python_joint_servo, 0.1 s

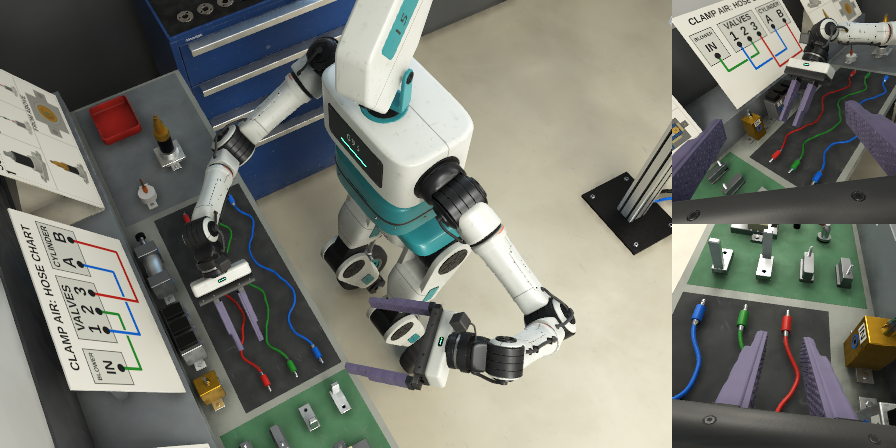R joints 62 6 -56 72 -101 64 -34, 539 162 77, 8 76 -64, 99 -10 0, 36. L joints -18 60 62 113 126 -83 140, 374 365 294, 58 -75 -33, -80 -60 -5, 128. Torso joints 360. Base. Camera 651 732 1463, -27 -44 -86, -83 56 -2
right.servo_j([1.077, 0.098, -0.973, 1.265, -1.765, 1.121, -0.597])
right.gripper.move(0.036)
left.servo_j([-0.321, 1.045, 1.083, 1.973, 2.202, -1.456, 2.450])
left.gripper.move(0.128)
torso.move(0.360)
base.move(0.000, 0.000, 0.000)

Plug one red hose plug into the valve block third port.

right.servo_j([1.052, 0.079, -0.973, 1.220, -1.761, 1.078, -0.648])
left.servo_j([-0.321, 1.044, 1.083, 1.972, 2.203, -1.456, 2.449])
